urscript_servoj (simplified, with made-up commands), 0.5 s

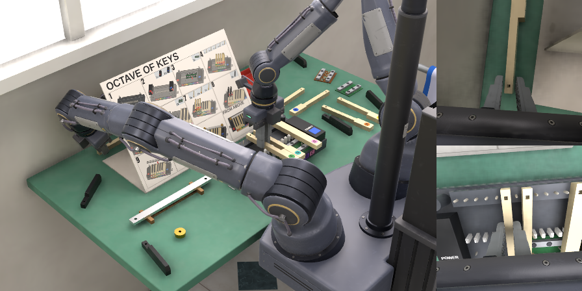R joints -19 36 10 113 -33 47 54, 378 -50 59, -1 0 -100, 1 -100 0, 11. L joints 18 69 20 37 -12 63 -101, 713 242 19, 22 -42 -88, -97 -4 -23, 19. Torso joints 470. Base. Camera -619 1057 1132, 59 -55 -59, -70 -72 -2
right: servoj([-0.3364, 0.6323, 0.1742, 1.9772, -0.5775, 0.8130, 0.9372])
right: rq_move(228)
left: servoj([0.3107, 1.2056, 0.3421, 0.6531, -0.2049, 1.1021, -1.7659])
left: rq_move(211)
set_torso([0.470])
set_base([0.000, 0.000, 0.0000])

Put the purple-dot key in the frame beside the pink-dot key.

right: servoj([-0.3385, 0.6145, 0.1752, 1.9859, -0.5777, 0.8096, 0.9390])
right: rq_move(194)
left: servoj([0.3079, 1.1954, 0.3422, 0.6543, -0.2046, 1.1102, -1.7618])
left: rq_move(255)
set_base([0.000, 0.000, -0.0004])
